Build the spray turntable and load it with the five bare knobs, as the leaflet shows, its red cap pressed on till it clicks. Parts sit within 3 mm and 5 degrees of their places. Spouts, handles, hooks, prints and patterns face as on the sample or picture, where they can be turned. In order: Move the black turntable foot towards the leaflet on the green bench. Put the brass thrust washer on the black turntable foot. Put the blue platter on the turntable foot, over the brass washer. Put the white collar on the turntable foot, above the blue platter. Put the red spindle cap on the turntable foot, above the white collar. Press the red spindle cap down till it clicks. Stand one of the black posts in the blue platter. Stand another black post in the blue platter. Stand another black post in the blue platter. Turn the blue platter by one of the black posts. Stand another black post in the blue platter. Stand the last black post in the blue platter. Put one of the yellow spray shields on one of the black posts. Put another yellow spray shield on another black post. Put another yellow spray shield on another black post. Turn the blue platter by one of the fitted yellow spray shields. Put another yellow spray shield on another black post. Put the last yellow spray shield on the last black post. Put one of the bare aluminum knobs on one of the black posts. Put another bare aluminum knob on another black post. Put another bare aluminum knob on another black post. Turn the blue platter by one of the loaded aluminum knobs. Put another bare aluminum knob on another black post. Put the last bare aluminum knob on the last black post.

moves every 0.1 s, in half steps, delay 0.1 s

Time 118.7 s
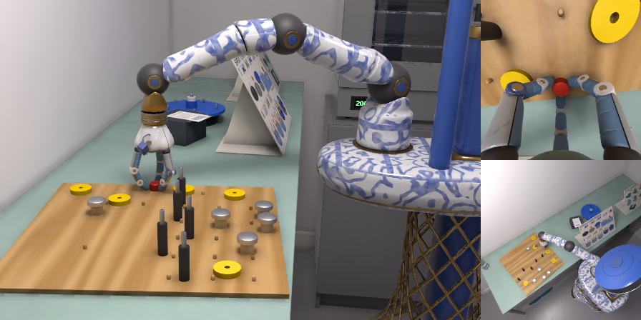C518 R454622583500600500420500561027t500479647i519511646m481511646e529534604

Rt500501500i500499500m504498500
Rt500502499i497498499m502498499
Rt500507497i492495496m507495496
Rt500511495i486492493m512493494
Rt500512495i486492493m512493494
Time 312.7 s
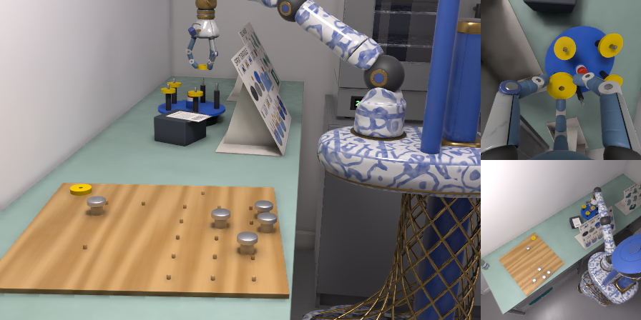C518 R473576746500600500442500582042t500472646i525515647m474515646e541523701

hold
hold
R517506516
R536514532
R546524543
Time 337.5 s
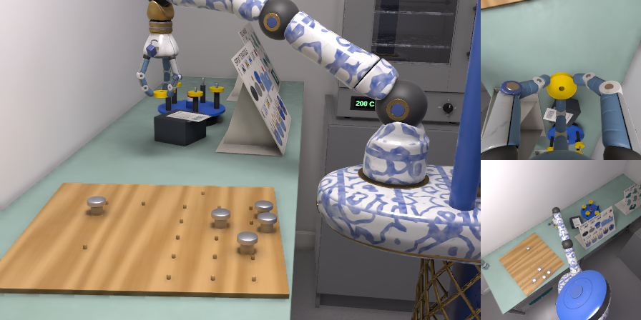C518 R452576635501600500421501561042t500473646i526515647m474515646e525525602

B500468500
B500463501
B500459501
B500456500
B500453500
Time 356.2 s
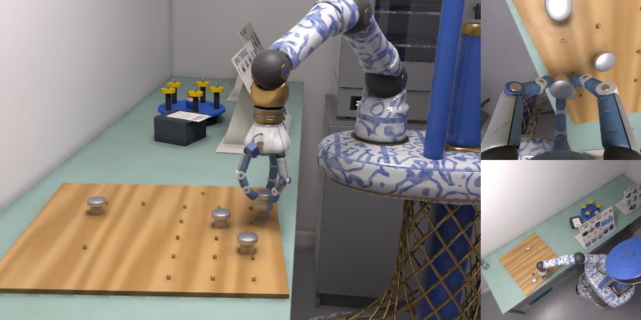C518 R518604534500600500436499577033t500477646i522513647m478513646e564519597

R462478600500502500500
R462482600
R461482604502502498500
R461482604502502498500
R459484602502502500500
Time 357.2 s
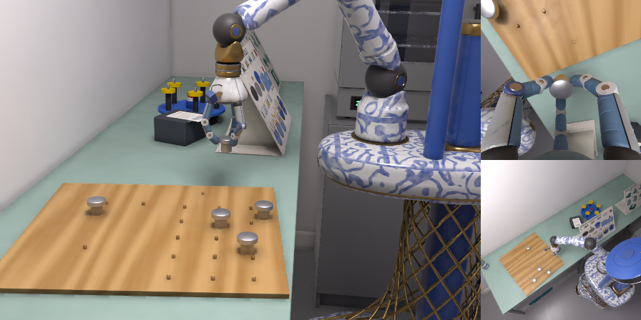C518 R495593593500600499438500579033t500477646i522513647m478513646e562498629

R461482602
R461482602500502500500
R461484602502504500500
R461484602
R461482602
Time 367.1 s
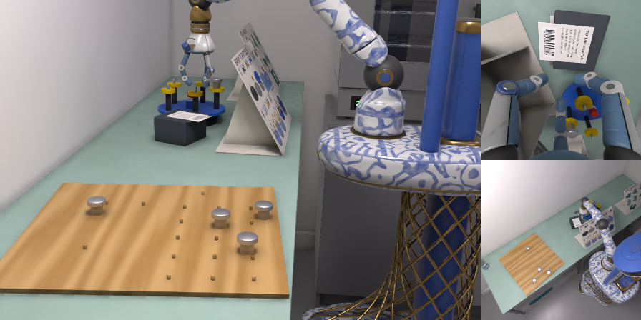C518 R471583704500600500439500579047t500469647i527516646m473516646e547506679

R485512392500494500500
R488512393498494500500
R488514393498496500500
R490514394498496500500
R497512393500496500500
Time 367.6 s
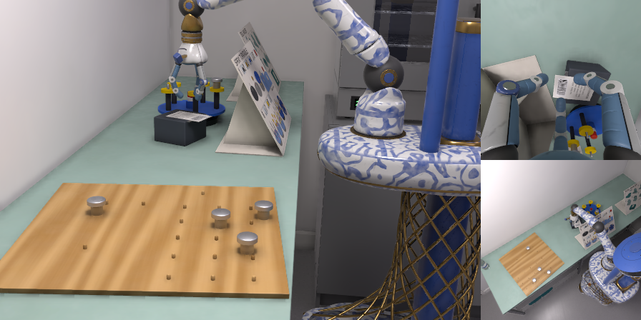C518 R468587674500600500435500576047t500469647i527516646m473516646e547506667

R509512393500496500500
R527512395498494500500
R538512400498494500500
R544512403500496500500
R544512401500496500500
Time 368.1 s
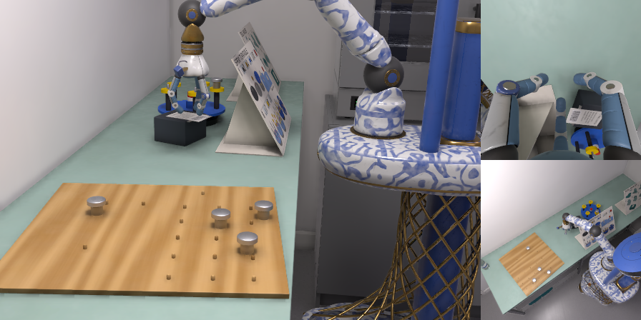C518 R474591642500600500432500573047t500469647i527516646m473516646e551504653

R544512401498494500500
R544512401
R544512401500496500500
R544512401500494500500
R546514402
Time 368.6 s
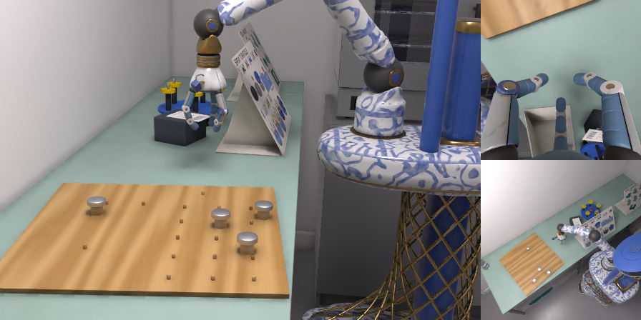C518 R486595614500600501428500570047t500469647i527516646m473516646e557503643

R546514403498496500500
R544512401500494500500
R544512401500494500500
R544512401498496500500
R544512403498496500500
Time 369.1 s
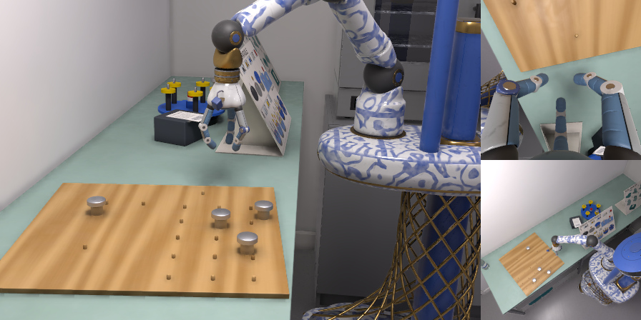C518 R497598590500600501425499566047t500469647i527516646m473516646e559506633

R544512401500494500500
R544514401500494500500
R544514401498496500500
R544514403498496500500
R543514405498496500500
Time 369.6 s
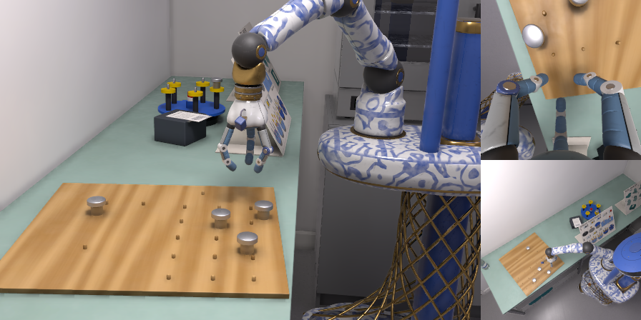C518 R510602562500600501422500563047t500469647i527516646m473516646e562514620

R535522424498496500500
R520534457
R508530483500498500500
R501514494
hold
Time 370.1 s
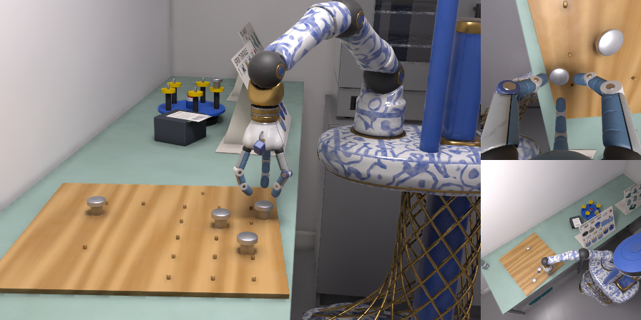C518 R518609546501600501421500561047t500469647i527516646m473516646e563525609

hold
hold
hold
R502514500498500502500
R504530501
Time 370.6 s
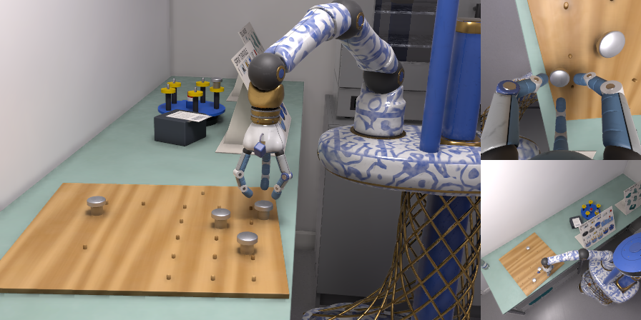C518 R518610545500600500420500561047t500469647i527516646m473516646e563525609

R504530501
R502524500
R500518500
R500516500
R500510500
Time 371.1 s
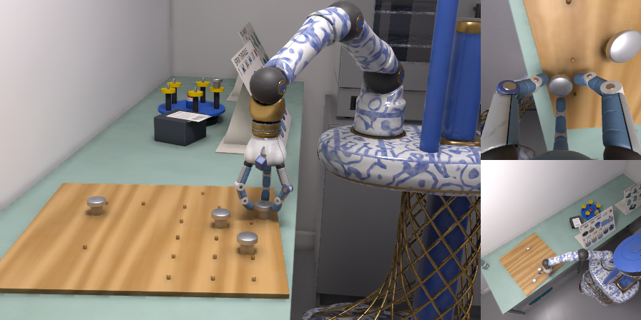C518 R518617545500600500420500561047t500469647i527516646m473516646e563526609

R500504500
hold
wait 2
Rt500505500i496498500m503498500
hold
Rt500505500i496498500m503498500
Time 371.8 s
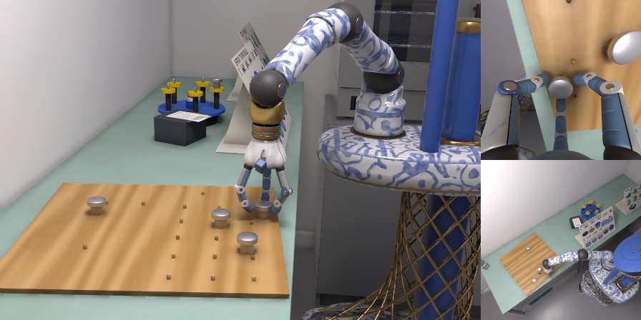C518 R518618545500600500420500561043t500471647i526515646m474515646e562527608

Rt500505500i496497500m503498500
Rt500505500i496497500m503498500
Rt500503500i496497500m503498500
Rt500503499i497498499m502499499
Rt500506497i493496496m507496497
Rt500510495i488493494m512493495
Rt500510496i488492494m512493495
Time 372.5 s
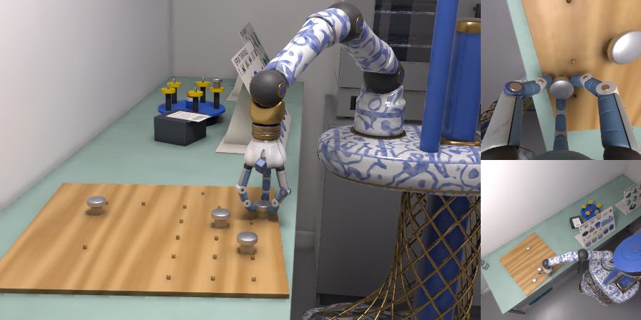C518 R518618545500600500420500561035t500476647i522513646m477513646e562527608

hold
hold
R500484500i488493495
R499468504
R492456519
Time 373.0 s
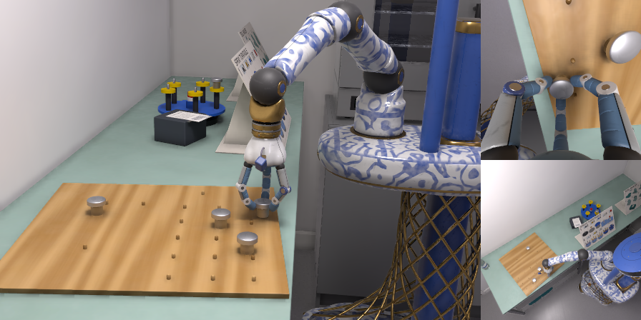C518 R518616545500600500420500561034t500477646i522513646m477513646e562526608

R483452539
R471460569
R460472592
R456478601
R456480601
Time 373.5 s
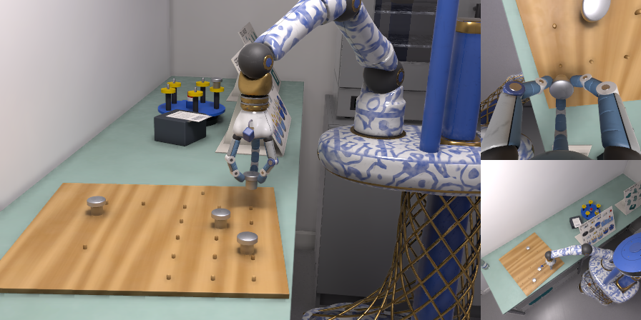C518 R511606562500600499420500561034t500477646i522513646m477513646e562515618

R456480599
R456480601
R456480601
R456480601
R456480599
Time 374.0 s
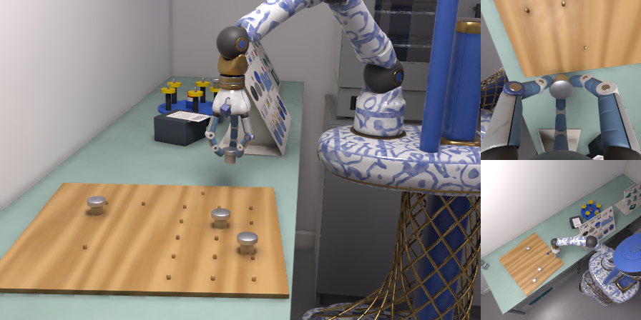C518 R498600590500600499420501561034t500477646i522513646m477513646e559506633

R456480599
R456478601
R456478601
R456480599
R456482599
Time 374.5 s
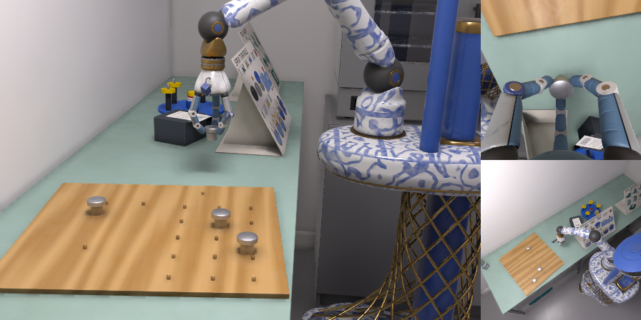C518 R484594620500600499420501561034t500477646i522513646m477513646e555502648

R456480601
R456480601
R457480601
R459480602502498502500
R465480603
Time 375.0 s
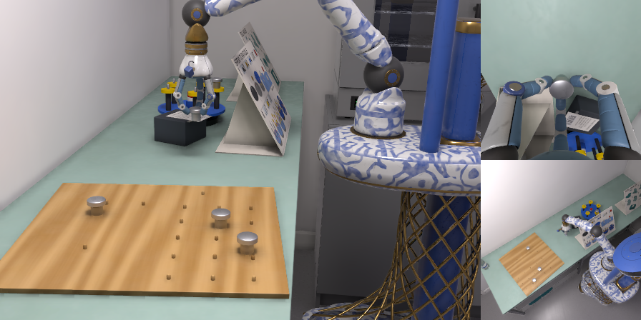C518 R473589646500600499420501560034t500477646i522513646m477513646e551503656

R473480605
R485480607
R493480609
R497480610
R497480610
